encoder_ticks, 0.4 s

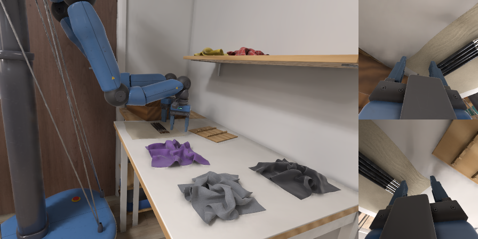R joints 0 15 91 0 -106 -48, 525 -217 28, 0 1 -100, 74 -67 -1, 62. L joints -28 32 64 0 -96 -36, 559 -41 29, 0 0 -100, -90 -44 0, 62. Torso joints 629. Base. Camera -46 -1047 336, 55 80 -25, 83 -54 8
2052,2218,3080,2053,844,1501,62,1728,2413,2777,2050,951,1640,62,629,0,0,2048

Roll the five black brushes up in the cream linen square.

2053,2221,3075,2054,848,1687,62,1729,2418,2768,2050,957,1823,62,629,0,0,2048
